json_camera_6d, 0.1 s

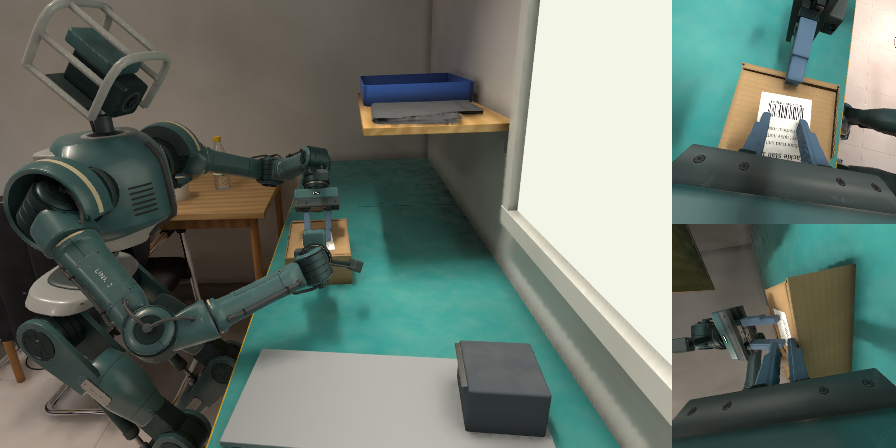R -43 57 1092, 0 -12 99, 7 99 12, 12. L -43 32 1160, 5 96 -26, -100 5 0, 37. Base. Camera 539, -4 -93 -36
{"right": {"position": [-0.043, 0.057, 1.092], "rotation": [0.998, -0.069, -0.005, 0.069, 0.991, 0.116], "gripper": 0.012}, "left": {"position": [-0.043, 0.032, 1.160], "rotation": [-0.010, -0.259, -0.966, -0.998, 0.055, -0.004], "gripper": 0.037}, "base": [0.000, 0.000, 0.000]}

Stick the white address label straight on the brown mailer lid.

{"right": {"position": [-0.042, 0.062, 1.092], "rotation": [0.998, -0.063, -0.005, 0.063, 0.993, 0.102], "gripper": 0.013}, "left": {"position": [-0.044, 0.031, 1.177], "rotation": [0.002, -0.242, -0.970, -0.999, 0.046, -0.014], "gripper": 0.037}, "base": [0.000, 0.000, 0.000]}
